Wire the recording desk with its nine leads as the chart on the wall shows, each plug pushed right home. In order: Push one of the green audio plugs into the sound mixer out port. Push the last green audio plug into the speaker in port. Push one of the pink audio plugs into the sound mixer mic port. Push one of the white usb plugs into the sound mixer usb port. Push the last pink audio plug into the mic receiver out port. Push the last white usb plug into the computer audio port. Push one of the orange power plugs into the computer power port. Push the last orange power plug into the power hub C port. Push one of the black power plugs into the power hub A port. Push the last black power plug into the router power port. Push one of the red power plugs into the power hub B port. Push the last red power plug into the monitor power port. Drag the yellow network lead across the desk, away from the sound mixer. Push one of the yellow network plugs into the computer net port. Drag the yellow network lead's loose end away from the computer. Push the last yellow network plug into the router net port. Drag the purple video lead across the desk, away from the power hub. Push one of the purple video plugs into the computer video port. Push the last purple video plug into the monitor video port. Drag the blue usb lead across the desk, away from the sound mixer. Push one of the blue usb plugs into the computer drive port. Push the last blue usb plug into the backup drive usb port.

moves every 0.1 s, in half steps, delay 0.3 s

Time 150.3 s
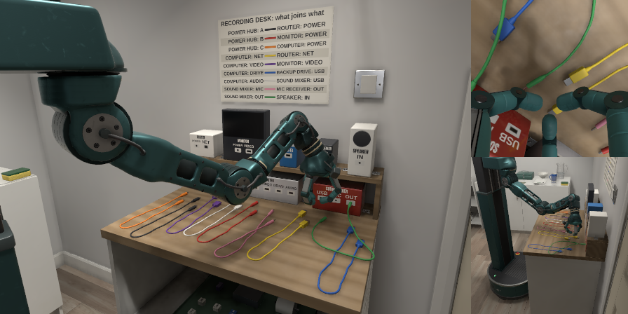C515 R557592460500600500403500525019t500482637i516509637m484509636e495563426

R518554492
R509542496501496498500
R504530498
R501522498
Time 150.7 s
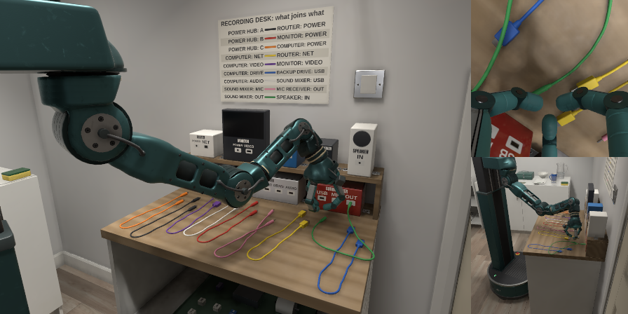C515 R560598459499600499402500522019t500482637i515509637m484509636e495564424

R500516500
R500510500
hold
hold
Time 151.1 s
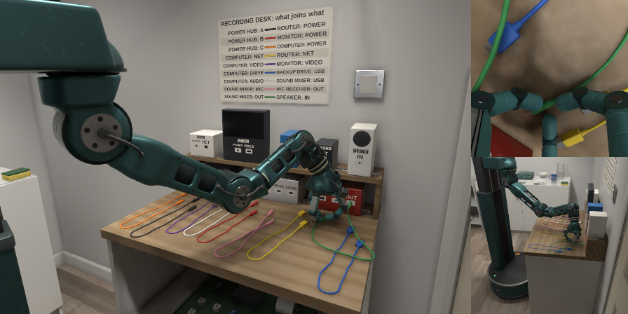C515 R561606458500600500402500520019t500482637i515509637m484509636e495567422

hold
Rt500502500i499499500m501499500
Rt500505500i496498500m504498500
Rt500505500
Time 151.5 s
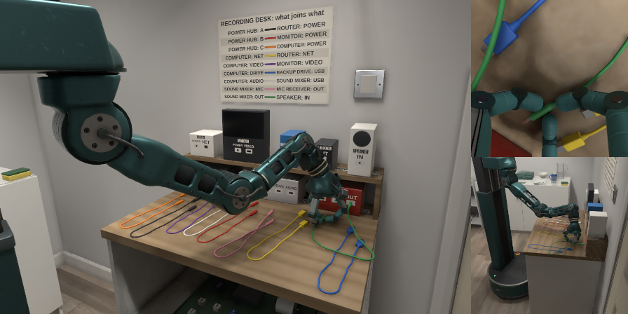C515 R561606458500600500402500520019t500482637i515509636m484509636e494567422

Rt500505500i496498501m504497500
Rt500505500i496498501m504497500
Rt500505500i496498501m504497500
Rt500499499i495497500m500500499
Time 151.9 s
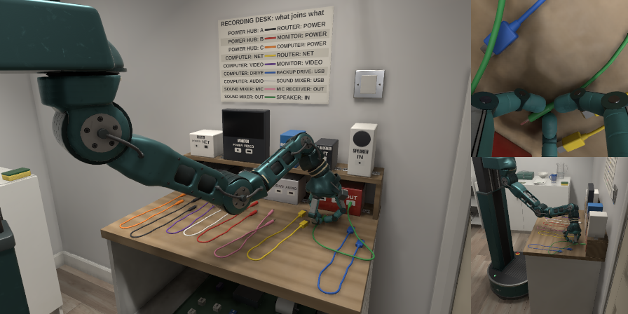C515 R561606458500600500402500520012t500487637i512507636m487508637e494567422

Rt500504497i496498498m505497497
Rt500507495i493496495m509495494
Rt500510494i492495493m511493492
hold
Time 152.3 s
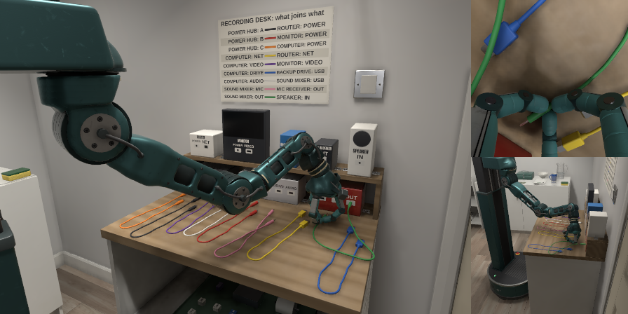C515 R561606458500600500402500520007t500488638i509505637m488507638e494567422

R500502500510500492500
R500502500523500481500t500506496i495497497m508495494
R499504497530500474500
R498504499531500472500t500507495i494497496m509495493
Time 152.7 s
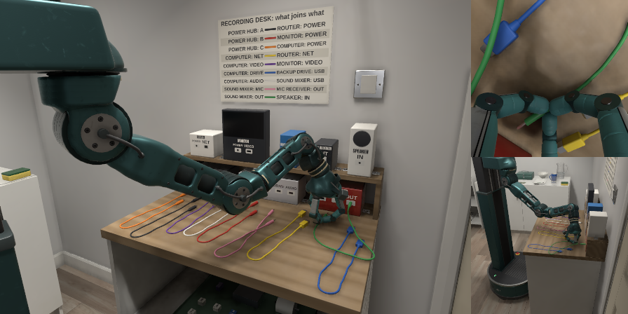C515 R561607458500600500402500520004t500490637i507504635m489506637e494567422

R500504500523500481500i494496495m510494492
R502504501t500508494i493496495m511494492
R503494502
R501482503
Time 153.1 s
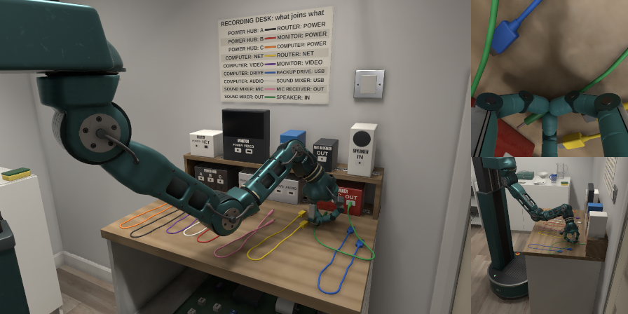C515 R561606458516597517403512521004t500490637i507504635m489506638e488579415

R502466501
R500454500t500506496i496497497m508495494
R500462500
hold
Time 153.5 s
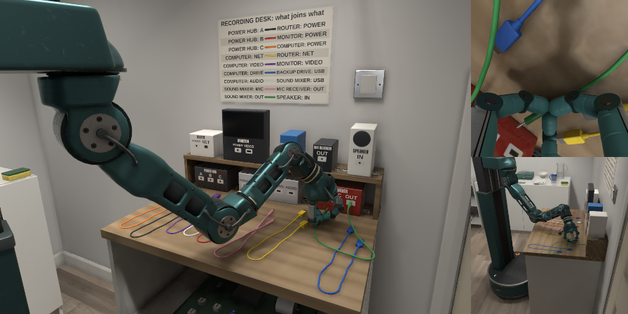C515 R561604458519596522404514522004t500490637i507504635m489506638e487580414

hold
R500500500
R501496498
R507466492495496504500
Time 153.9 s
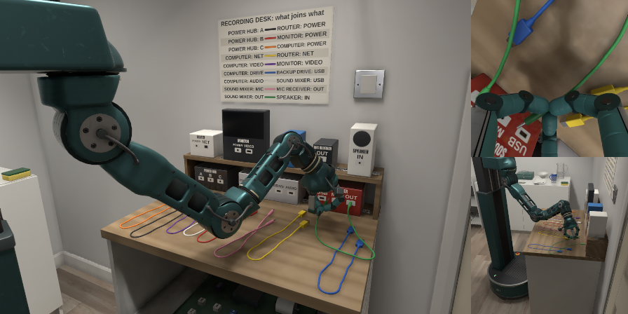C515 R562598459519596522404514522004t500490637i507504635m489506638e488579415

R519428483489490507500
R541424462485486510500
R559448444484484511500
R568458440483484513500
